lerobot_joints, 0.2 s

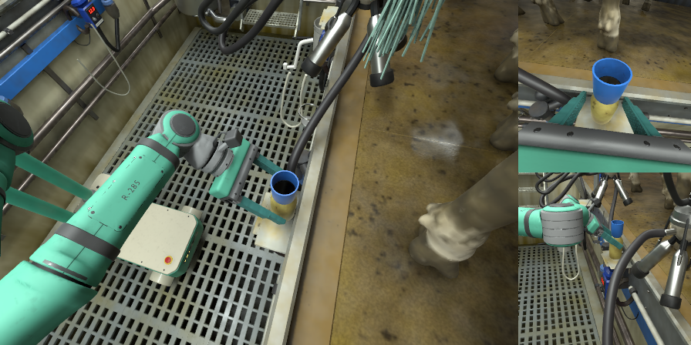R joints 46 98 -96 134 40 -84 -82, 654 92 1058, 78 -2 -63, -3 -100 0, 87. Camera 691 -105 1571, -20 43 -88, 95 29 -7
{"j1.pos": 45.6, "j2.pos": 98.0, "j3.pos": -96.3, "j4.pos": 134.5, "j5.pos": 39.8, "j6.pos": -83.8, "j7.pos": -82.4, "grip.pos": 68}

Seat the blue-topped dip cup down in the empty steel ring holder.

{"j1.pos": 45.7, "j2.pos": 97.9, "j3.pos": -96.3, "j4.pos": 134.7, "j5.pos": 39.4, "j6.pos": -83.8, "j7.pos": -82.2, "grip.pos": 68}
